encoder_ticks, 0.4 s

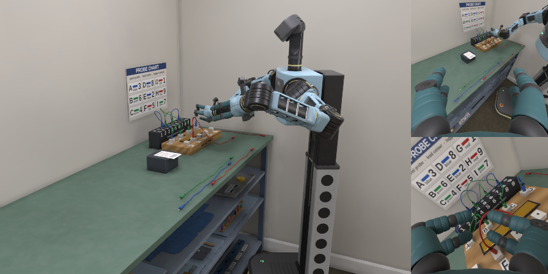R joints 56 65 -87 125 -12 -100 -127, 505 -360 196, 74 -63 -23, -63 -53 -57, 21, tips 19 -18 109, 19 19 109, -19 19 109, -19 -19 109. L joints 139 106 -111 82 -37 103 -160, 361 461 392, 31 -86 -40, -94 -34 0, 112, tips 19 66 131, 19 -66 131, -19 -66 131, -19 66 131. Torso joints 773. Base. Camera 443 1759 685, 1 -96 -28, -100 -1 0
2686,2786,1055,3473,1909,909,603,21,19,-18,109,19,19,109,-19,19,109,-19,-19,109,3626,3250,780,2980,1626,3223,226,112,19,66,131,19,-66,131,-19,-66,131,-19,66,131,773,0,0,2048

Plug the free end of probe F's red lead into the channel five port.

2635,2851,1221,3506,2116,868,990,21,19,-19,109,19,19,109,-19,19,109,-19,-19,109,3626,3250,780,2980,1626,3223,226,112,19,66,131,19,-66,131,-19,-66,131,-19,66,131,773,0,0,2048
